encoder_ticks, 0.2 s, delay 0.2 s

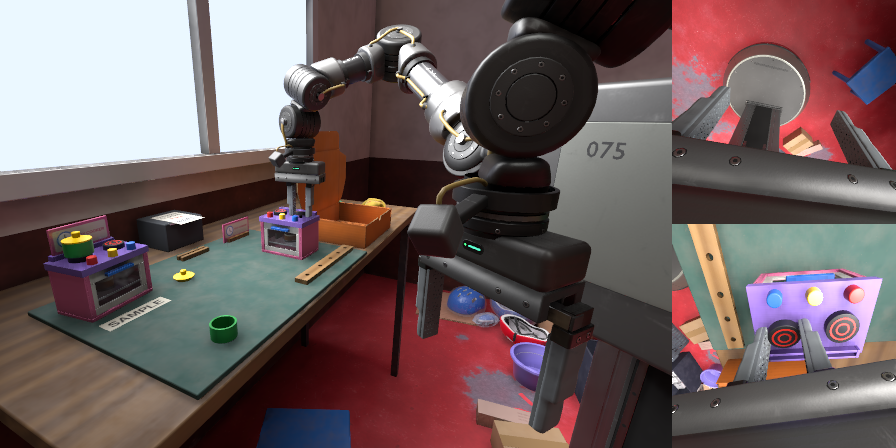R joints 22 125 -39 116 -64 23 -123, 242 -632 917, 0 -1 -100, 72 -69 1, 32. L joints 131 -8 -102 122 -53 26 -136, 314 -38 931, 0 0 -100, 0 -100 0, 110. Torso joints 596. Camera 537 125 1122, -44 -85 -28, -89 46 2
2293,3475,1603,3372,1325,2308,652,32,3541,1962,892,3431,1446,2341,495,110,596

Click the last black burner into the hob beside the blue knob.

2296,3473,1599,3371,1327,2309,650,47,3541,1962,892,3430,1446,2341,495,110,596
